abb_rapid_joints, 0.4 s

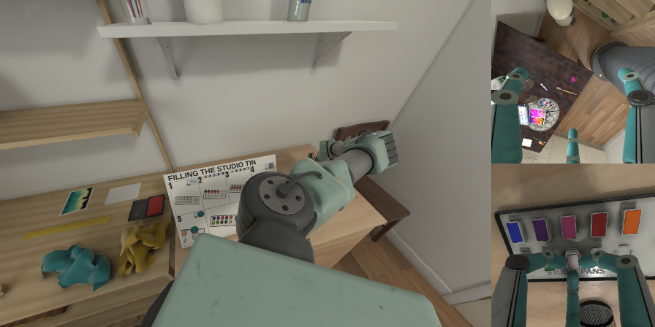R joints 97 132 -136 63 -83 57 -83, -122 -734 16, 10 -3 -99, -98 15 -10, 19, tips 0 -19 132, 16 9 133, -13 7 131. L joints -11 141 10 101 -68 92 -103, 398 389 466, 0 0 -100, 0 -100 0, 142, tips 0 82 147, 71 -41 147, -71 -41 147. Torso joints 441. Base. Head -74 42. Camera 44 -82 683, 20 -71 -67, -96 -27 0
T_ROB_R: MoveAbsJ [97.0,132.0,-135.9,63.0,-82.6,56.8,-83.0], vmax, fine, tool0;
T_ROB_R: g_MoveTo 18.6;
T_ROB_R: Set_thumb [0.0,-19.1,131.8];
T_ROB_R: Set_index [15.8,9.3,132.8];
T_ROB_R: Set_middle [-12.6,7.0,131.0];
T_ROB_L: MoveAbsJ [-11.2,141.2,9.9,100.5,-68.3,92.1,-102.8], vmax, fine, tool0;
T_ROB_L: g_MoveTo 142.1;
T_ROB_L: Set_thumb [0.0,82.0,146.6];
T_ROB_L: Set_index [71.1,-41.0,146.5];
T_ROB_L: Set_middle [-71.1,-41.0,146.5];
Set_torso [441.0];
Set_base [0.0,0.0,0.0];
Set_head [-74.5,42.0];

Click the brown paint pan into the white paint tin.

T_ROB_R: MoveAbsJ [99.7,131.8,-138.1,61.2,-82.8,56.2,-83.5], vmax, fine, tool0;
T_ROB_R: g_MoveTo 3.6;
T_ROB_R: Set_thumb [0.0,-16.3,130.1];
T_ROB_R: Set_index [10.9,4.0,128.3];
T_ROB_R: Set_middle [-11.6,6.0,129.8];
T_ROB_L: MoveAbsJ [-11.2,141.2,10.0,100.6,-68.3,92.1,-102.7], vmax, fine, tool0;
Set_base [0.1,0.1,0.0];
